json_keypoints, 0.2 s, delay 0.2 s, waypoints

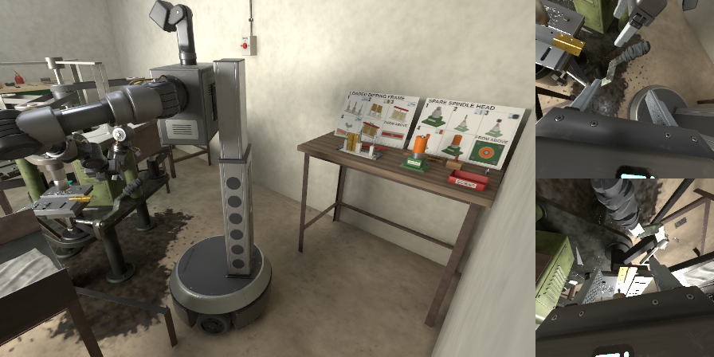R 499 -41 759, 35 18 -92, -51 86 -2, 82. L 404 125 818, 21 -63 -75, -95 -31 -1, 78. Base. Camera -316 1129 1330, 5 -90 -44, -100 -5 0
{"right": {"points": [456.9, -63.0, 869.0, 524.6, -84.7, 759.9, 472.5, 2.5, 757.4]}, "left": {"points": [378.3, 200.8, 907.7, 356.9, 109.7, 818.0, 450.2, 140.1, 818.5]}, "base": [0.0, 0.0, 0.000]}

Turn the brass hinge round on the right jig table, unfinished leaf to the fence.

{"right": {"points": [504.6, -11.5, 835.7, 570.6, -46.9, 729.0, 544.3, 51.3, 728.6]}, "left": {"points": [370.0, 205.0, 914.4, 342.7, 114.8, 825.4, 437.8, 139.2, 825.6]}, "base": [0.7, 0.0, 0.000]}
